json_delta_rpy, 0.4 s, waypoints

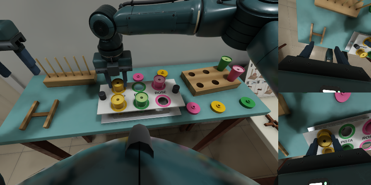R 421 79 93, 0 0 -100, 12 -99 0, 43. L 369 329 197, 0 1 -100, 12 -99 -1, 68. Base. Head 0 50. Camera 106 0 418, 64 0 -77, 0 -100 0

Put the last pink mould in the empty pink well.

{"right": {"position": {"x": 0.0, "y": 0.0, "z": -0.6}, "rotation": {"roll": 0.2, "pitch": 0.0, "yaw": 0.1}, "grip": 0.56}, "left": {"position": {"x": 0.3, "y": -0.1, "z": -0.1}, "rotation": {"roll": -0.1, "pitch": 0.2, "yaw": 0.4}}, "base": {"forward": 0.0, "left": 0.1, "turn_left": 0.0}}
